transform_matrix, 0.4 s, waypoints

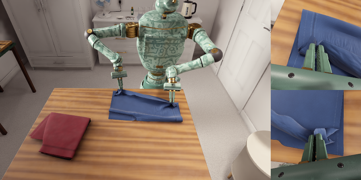R 441 -300 59, 57 17 -80, 27 -96 -1, 4. L 565 58 57, 78 -2 -63, -1 -100 3, 6. Base. Camera 1425 -153 866, -77 -3 -64, -4 100 0
right matrix: 0.776 0.272 0.570 0.441 0.215 -0.962 0.166 -0.300 0.593 -0.007 -0.805 0.059; gripper: 0.004
left matrix: 0.632 -0.006 0.775 0.565 0.017 -1.000 -0.022 0.058 0.775 0.027 -0.632 0.057; gripper: 0.006
base: 0.000 0.000 0.000

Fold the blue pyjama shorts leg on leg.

right matrix: 0.775 0.266 0.573 0.457 0.214 -0.964 0.158 -0.299 0.595 0.000 -0.804 0.059; gripper: 0.005
left matrix: 0.631 -0.004 0.775 0.571 0.018 -1.000 -0.019 0.058 0.775 0.026 -0.631 0.056; gripper: 0.007
base: -0.001 0.001 -0.001
